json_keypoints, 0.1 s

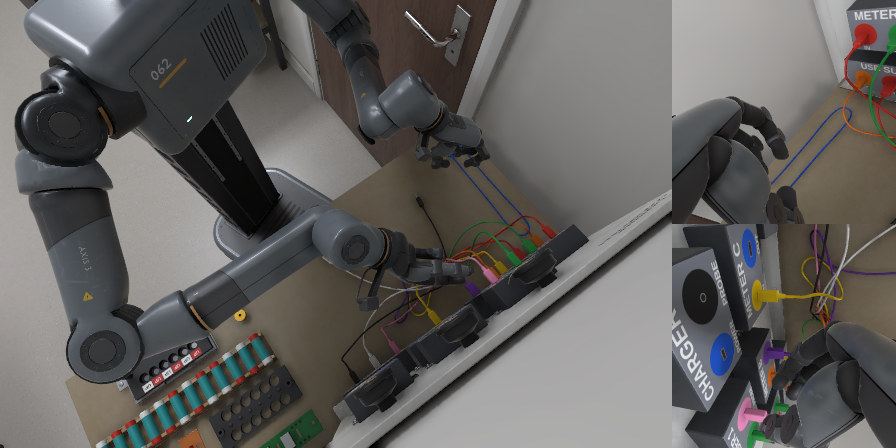R 634 -27 241, 87 49 -5, -8 3 -100, 25, tips 17 26 124, 25 67 125, 6 67 125, -13 40 67. L 524 193 158, 11 -12 -99, -71 -70 0, 14, tips 17 -25 107, 26 -68 109, 6 -44 75, -13 -40 66. Base. Camera 586 -230 911, -25 23 -94, 82 56 -8
{"right": {"points": [530.2, -85.9, 247.8, 636.1, -27.3, 263.5, 632.7, -26.1, 218.9], "thumb": [16.7, 26.0, 123.7], "index": [25.4, 67.2, 124.7], "middle": [5.6, 67.3, 124.7], "ring": [-13.1, 40.4, 66.5]}, "left": {"points": [510.9, 206.7, 276.1, 512.0, 180.9, 157.6, 536.4, 204.8, 157.6], "thumb": [17.5, -25.1, 107.0], "index": [25.9, -67.6, 108.6], "middle": [5.6, -43.9, 74.8], "ring": [-13.1, -40.3, 66.5]}, "base": [0.0, 0.0, 0.000]}

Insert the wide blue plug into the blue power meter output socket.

{"right": {"points": [501.9, -101.8, 230.9, 602.2, -36.2, 253.9, 600.3, -32.7, 210.2], "thumb": [16.5, 26.5, 123.7], "index": [25.5, 66.8, 124.6], "middle": [5.6, 67.7, 124.8], "ring": [-13.2, 40.6, 66.9]}, "left": {"points": [482.5, 245.0, 240.1, 488.0, 221.0, 121.5, 506.7, 249.7, 121.5], "thumb": [17.5, -24.9, 107.0], "index": [26.2, -67.4, 108.6], "middle": [5.6, -44.1, 74.4], "ring": [-13.2, -40.3, 66.6]}}
